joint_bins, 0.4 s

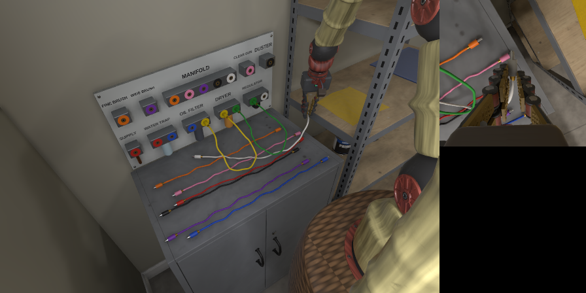R joints 23 32 32 81 3 25 -5, 634 -255 145, 15 -4 -99, -36 -93 -2, 12. Torso joints 461. Base. Camera -45 309 781, 71 -19 -68, -36 -93 -11

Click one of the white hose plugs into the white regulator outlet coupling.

114 142 119 108 137 144 78 1 128 128 128 128
